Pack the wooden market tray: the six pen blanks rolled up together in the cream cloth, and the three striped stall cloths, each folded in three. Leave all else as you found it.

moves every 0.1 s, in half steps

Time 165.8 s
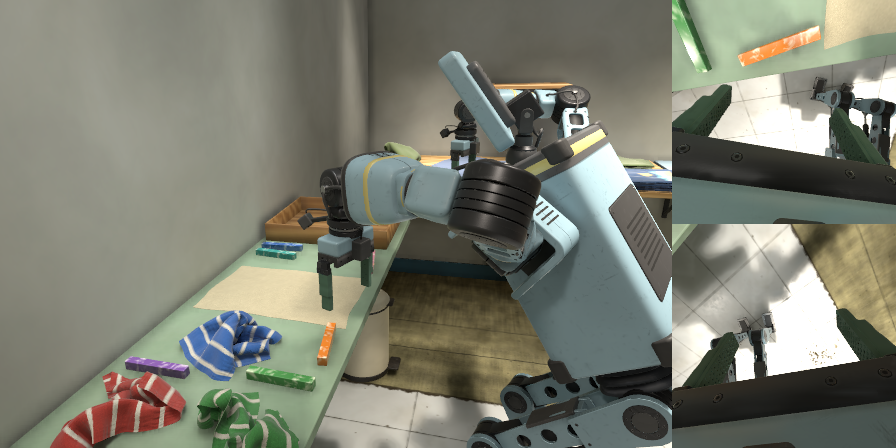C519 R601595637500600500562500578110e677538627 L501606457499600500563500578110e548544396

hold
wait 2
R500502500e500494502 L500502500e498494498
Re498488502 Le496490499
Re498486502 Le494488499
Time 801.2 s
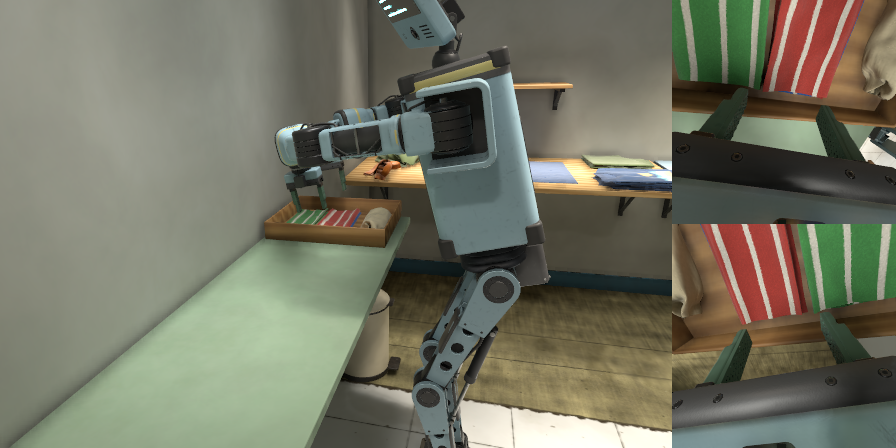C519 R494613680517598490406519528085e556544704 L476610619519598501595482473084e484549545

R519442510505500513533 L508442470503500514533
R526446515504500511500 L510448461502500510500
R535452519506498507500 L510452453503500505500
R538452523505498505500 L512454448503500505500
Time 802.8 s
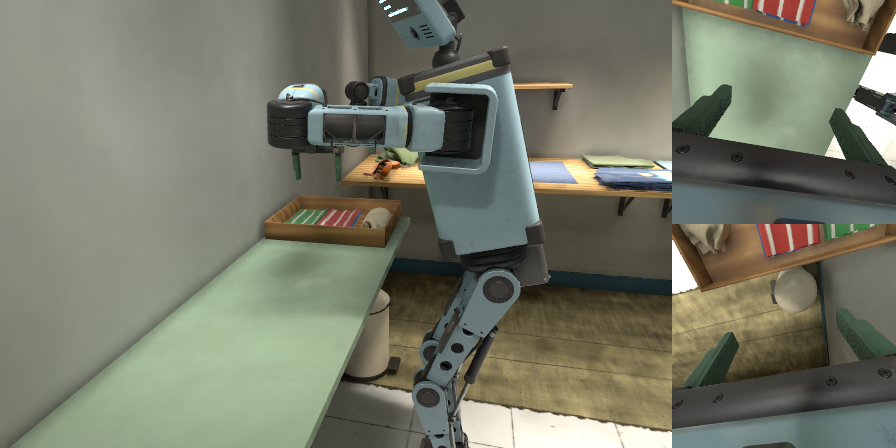C519 R517581693501600500404501528110e591533713 L483579587503600508596500473110e474530506

R500500500
hold
hold
hold
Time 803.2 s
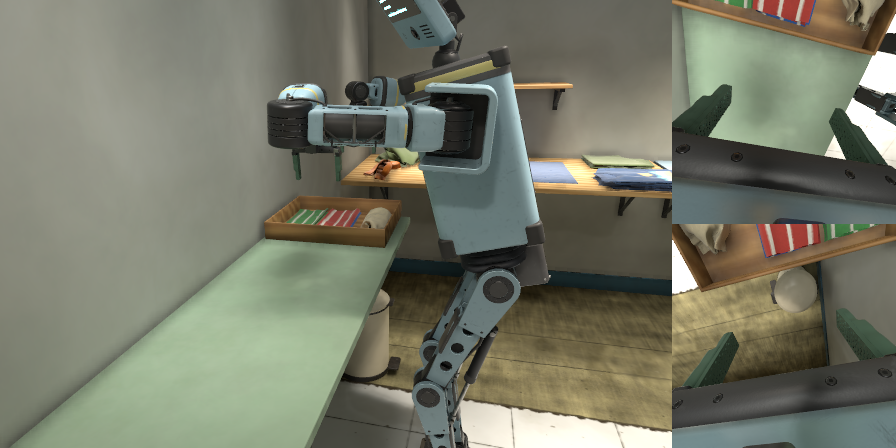C519 R517581693501600500404501528110e591533713 L483579587503600508596500472110e474530506

hold
hold
hold
hold
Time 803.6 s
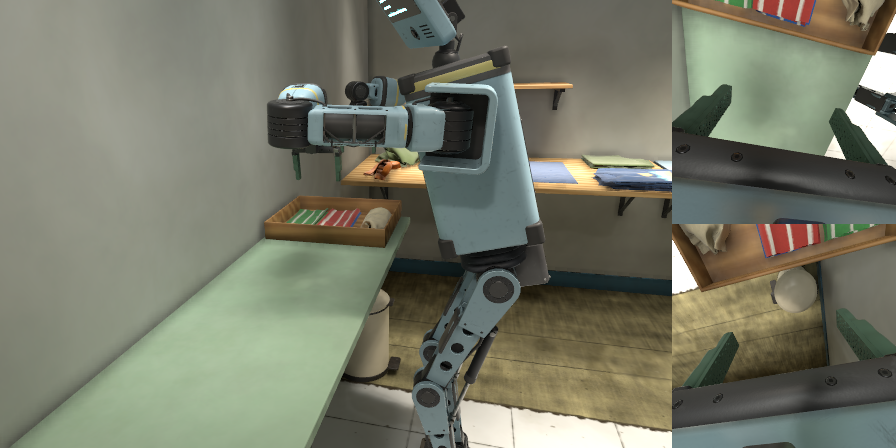C519 R517581693501600500404501528110e591533713 L483579587503600508596500473110e474530506

done
